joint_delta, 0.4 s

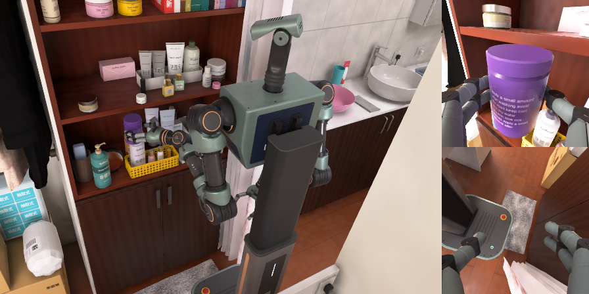R joints -29 -4 85 -144 63 135, 186 -72 788, 0 58 -81, 91 34 24, 84, tips 0 -51 145, 12 50 147, -12 50 147. L joints -28 -3 140 -51 -45 135, 441 364 1227, 81 56 -17, 57 -82 0, 65, tips 0 43 145, 12 -39 146, -12 -39 147. Torso joints 926. Camera -773 709 2120, 67 -43 -61, -48 -87 8

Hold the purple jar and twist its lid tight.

R500500500500500500501t500500500i500500500m500501500 L652564506464245487486t500474495i500522496m500521496
